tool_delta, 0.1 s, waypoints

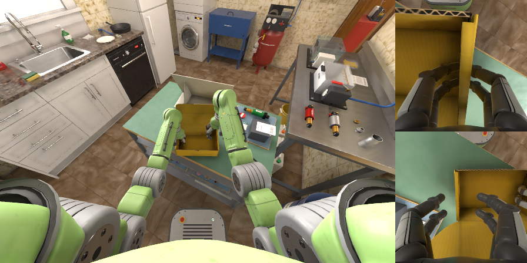R 108 612 411, 0 100 -1, -100 0 0, 60, tips 18 -38 147, 18 38 146, -18 37 146, -18 -38 146. L -125 733 431, 0 100 -1, -100 0 0, 3, tips 18 12 144, 18 -8 142, -18 -8 143, -18 11 143. Base. Head 0 54. Camera 1560, 0 81 58, 100 0 0

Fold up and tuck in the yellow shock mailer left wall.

R500501500500500499501t500500500i500500500m500500500r500500500 L500500501500500499497t500484492i500522488m500522487r500475486 B509478527
